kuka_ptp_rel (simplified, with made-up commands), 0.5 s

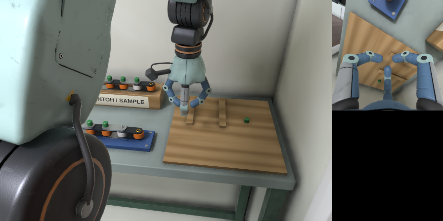R joints 14 24 113 4 37 -17, 423 -110 924, -1 1 -100, 100 0 -1, 24, tips 0 -20 133, 17 10 133, -17 10 133. Torso joints 285. Base. Camera -169 -153 1326, 81 13 -57, 15 -99 -1

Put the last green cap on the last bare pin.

PTP_REL {A1 10.82, A2 9.84, A3 -15.36, A4 1.42, A5 6.04, A6 -11.58}
GRIP(24.5)
